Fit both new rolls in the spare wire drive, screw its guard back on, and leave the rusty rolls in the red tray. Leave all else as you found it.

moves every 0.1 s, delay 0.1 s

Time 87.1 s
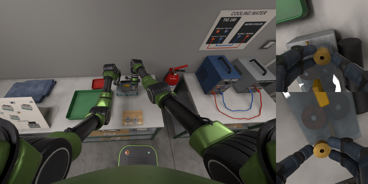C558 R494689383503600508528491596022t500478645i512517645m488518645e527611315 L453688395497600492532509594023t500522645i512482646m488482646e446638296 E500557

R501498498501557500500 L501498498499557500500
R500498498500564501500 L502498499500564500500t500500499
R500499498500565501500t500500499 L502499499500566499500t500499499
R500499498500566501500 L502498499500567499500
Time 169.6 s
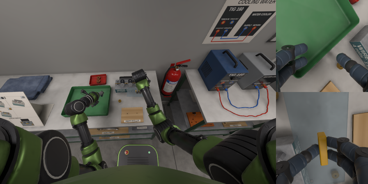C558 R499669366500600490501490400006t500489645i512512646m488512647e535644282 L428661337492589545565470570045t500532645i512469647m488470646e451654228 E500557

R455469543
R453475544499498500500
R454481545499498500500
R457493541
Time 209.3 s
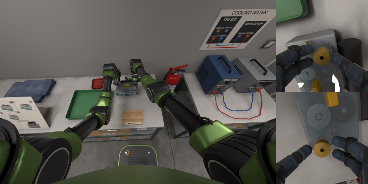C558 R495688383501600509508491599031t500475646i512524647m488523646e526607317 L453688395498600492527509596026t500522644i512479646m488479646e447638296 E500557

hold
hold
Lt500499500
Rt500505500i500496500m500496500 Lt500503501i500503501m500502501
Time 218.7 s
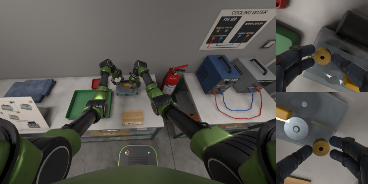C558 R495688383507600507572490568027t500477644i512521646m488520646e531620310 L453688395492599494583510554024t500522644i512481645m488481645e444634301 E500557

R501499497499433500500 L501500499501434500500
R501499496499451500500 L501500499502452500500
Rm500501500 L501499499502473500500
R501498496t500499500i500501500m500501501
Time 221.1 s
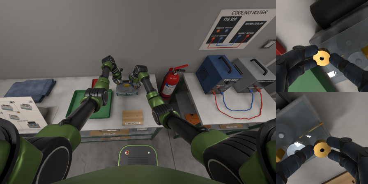C558 R494689383508600494581490443018t500480645i512515646m488515646e535635295 L453689395493600507569510429016t500519643i512486645m488485645e445616318 E500557

R500499499502539501500t500513496i500495498m500494498 L500498496498539499500t500479491i500513495m500516494
Rt500512496i500496498
Rt500510496i500497498m500495498
Rt500508497i500496499 Lt500480492i500513495m500515494
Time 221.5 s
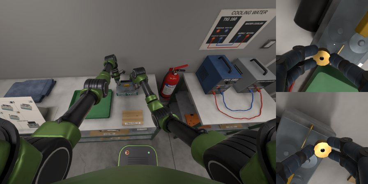C558 R494689384505600493558492419018t500481645i512517646m488516646e534637292 L453688395496600507542508410016t500519643i512486645m488485645e446608323 E500557

Li500512495
Rt500506498i500496499m500495498 Lt500485494i500509496m500511495
Rt500502499i500499499m500498499 Lt500495499i500503499m500504499
R501499498500499500500t500499500i500501500m500501500 L500499497501499500500t500501500i500499500m500499500
R501498498500497500500t500498500i500502500m500502500 L500498497501497500500t500502500i500499500m500498500
R501498498500491500500t500497500i500503500m500504500 L500498497500491500500t500502500i500498500m500498500
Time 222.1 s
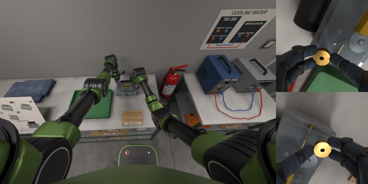C558 R494689383505600493558492419021t500479645i512518646m488517646e534637292 L453688395496600508542508410020t500521644i512484645m488484645e446609322 E500557

R501497498500474500500i500503500 L501497498500473501500
R501497498500454500500 L501497498500454501500
R500498498500439500500 L501497498500439500500
R500498498500432500500 L501498498501433500500
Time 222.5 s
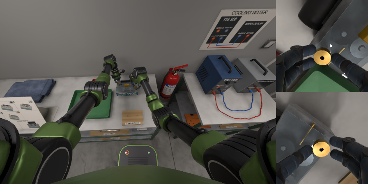C558 R495688383508600495581491442027t500476645i512521646m488520646e535636295 L453688395493600506569509428023t500522644i512483645m488482645e444616318 E500557

R499498499500430501500 L501498498501430499500
R500498499500430501500 L501499498501430499500t500500499
R500499499500429501500i500501500m500502500 L501499498500429499500
R500499498499429501500i500502500 L501499499500430499500
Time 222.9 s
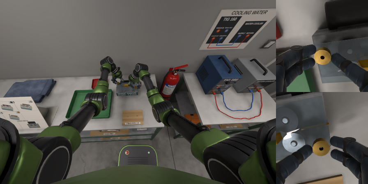C558 R495688383510600502598490516027t500476645i512521646m488521646e534629303 L453688395490600500599510498023t500523644i512483645m488482646e443628307 E500557

R500499498499429501500t500499500m500502500 L501499499501430500500
R500499498499430501500 L501500499501430500500
R501499498499430500500 L501500499501429500500t500499500
R501499497499433500500 L501500499502433500500
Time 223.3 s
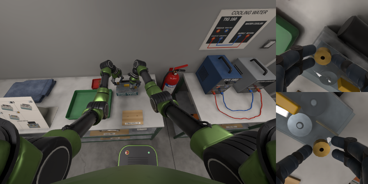C558 R495689383505600508557490581030t500476645i512523646m488523646e529616313 L452688395493599492571510569023t500523643i512483645m488482646e445635299 E500557

R501498496499452500500 L502500500502452500500
R501498495499473500500 L501499500502473500500
hold
Lt500498500
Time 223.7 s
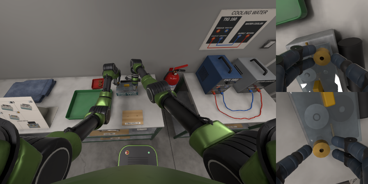C558 R495689383501600509510491599030t500476645i512523646m488523646e526607317 L453688395498600491528509596023t500522643i512483645m488482646e447638296 E500557

hold
hold
Rt500504500i500496500m500496500 L501499498t500499501i500501500m500502500
Lt500486495i500512496m500512496
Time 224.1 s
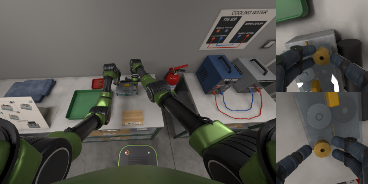C558 R494689383501600509508491599029t500476645i512522646m488522646e525607318 L453688395498600492526509596022t500521644i512483645m488482646e447638296 E500557

L501499498500501500500t500479492i500517494m500517494
R501498497501504501500t500502500i500499500 L501499499500504500500t500484493i500512495m500513495
R501498498501523501500t500512495i500491497m500491497 L501499498500523500500t500482492i500513495m500514494
R501498498501544500500t500523490i500483494m500483494 L502499498500544501500t500483493m500514495
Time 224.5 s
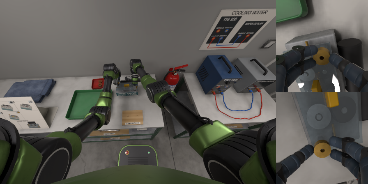C558 R494689383501600509515491598020t500480645i512517645m488518646e526610316 L453688395497600492533509594017t500519643i512485645m488485645e447637296 E500557

R501498499500561500500t500524488i500483493m500482493 L502499498500561500500t500480492i500516494m500516494
R500498499500569501500t500522490i500486494m500485494 L502499497500569500500t500477490i500518493m500518493
R500498499500572501500i500486495 L502499497500572499500t500475488i500520492m500520492
R501498499500573501500t500521491 L501499497499573499500i500519492m500519492
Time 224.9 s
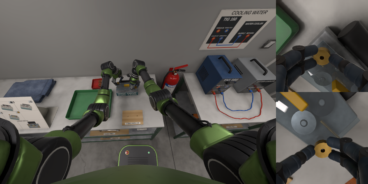C558 R494689383508600506575490565017t500482644i512515645m488516645e532622309 L453688395491599496586510550016t500519643i512486645m488486645e444633301 E500557

R501498499500573501500 L501499497499573499500t500476489i500518492m500518492
R501498499500573502500 L501499497499573499500t500478490i500517493m500517493
R501498499501573502500t500520492i500487495m500486495 L501499497499573499500
R502498499501573501500t500519492 L500499497499572499500t500479491i500516493m500516493
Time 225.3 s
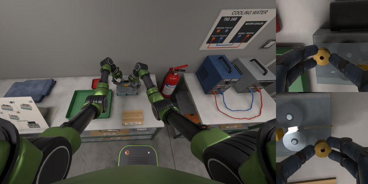C558 R494689383509600499599490489017t500482644i512515645m488516645e535632299 L453688395490599503595510471016t500519643i512486645m488485645e444624311 E500557

R502498499501573501500m500487495 L500499497498572499500
R502498499501569501500t500519492i500488495m500488495 L500499497498569499500
R501498499501550501500t500518493i500489496m500489496 L501498496498550500500
Ri500490496m500490496 L501498496499528500500
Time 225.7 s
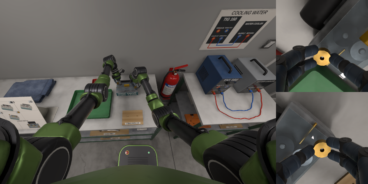C558 R495689383505600493565491425017t500481644i512515645m488515645e535637293 L453689395496600508550509414016t500519643i512486645m488486645e446611321 E500557

R500498499501511500500t500517493
hold
Rt500516494i500490497
Rm500490496
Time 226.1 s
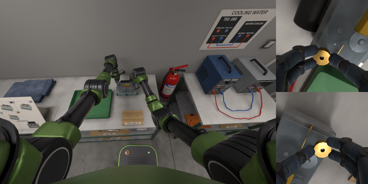C558 R494689383505600493557492419017t500482644i512516645m488516645e534637292 L453688395496600507541508409016t500519643i512486645m488485645e446609322 E500557

R501498498t500508497i500495498m500495498 Lt500489496i500508497m500509497
R501498498500499500500t500499500i500499500m500499500 Lt500501500i500501500m500501500
R501498498500498500500t500498500i500501500m500501500 L501499497500498500500t500502500i500499500m500499500
R501498498500496500500t500498500i500503500m500503500 L501498497500496500500t500502500i500498500m500498500
R501498499500483500500t500498500 L501498497500483500500
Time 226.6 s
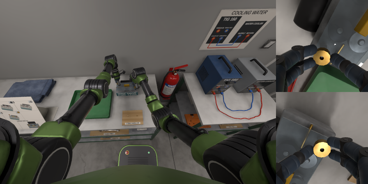C558 R494688383505600493559492420022t500478644i512517646m488517646e534637292 L453688395496600507543508410021t500521643i512484645m488483646e446609322 E500557

R501498498500463500500 L501497498501463501500
R501498498500445500500 L501498498501445501500
R500498498500435500500 L501498498501435500500m500501499
R499498499501431501500 L501498498500431499500
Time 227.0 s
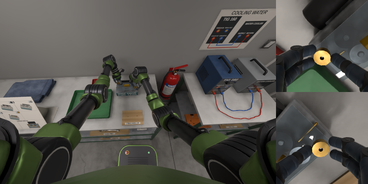C558 R495688383509600496590490458025t500477645i512519646m488519646e535635296 L453688395491599505581510442022t500522643i512483645m488482646e444618316 E500557

R500498499500430501500 L501498498500430499500
R500498499500429501500 L501498498500429499500
R500498499500429501500t500501500i500502500m500502500 L501499498501429499500
R500499498500430501500i500503500m500503500 L501499499501429500500
